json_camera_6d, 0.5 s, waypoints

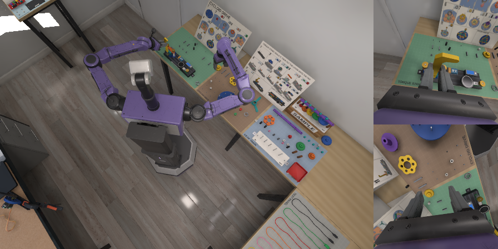R 230 -409 1379, 4 31 95, -92 39 -9, 63. L -167 -596 1463, 60 -31 74, 68 69 -26, 17. Base. Camera 1374, -4 -31 -95
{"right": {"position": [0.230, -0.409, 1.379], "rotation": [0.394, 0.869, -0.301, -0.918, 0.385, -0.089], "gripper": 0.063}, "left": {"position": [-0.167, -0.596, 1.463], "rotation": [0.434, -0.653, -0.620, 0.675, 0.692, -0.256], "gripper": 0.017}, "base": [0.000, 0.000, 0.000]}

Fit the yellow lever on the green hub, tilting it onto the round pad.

{"right": {"position": [0.230, -0.409, 1.379], "rotation": [0.390, 0.871, -0.300, -0.920, 0.381, -0.090], "gripper": 0.063}, "left": {"position": [-0.166, -0.592, 1.471], "rotation": [0.436, -0.656, -0.616, 0.676, 0.691, -0.257], "gripper": 0.010}, "base": [0.000, 0.000, 0.000]}
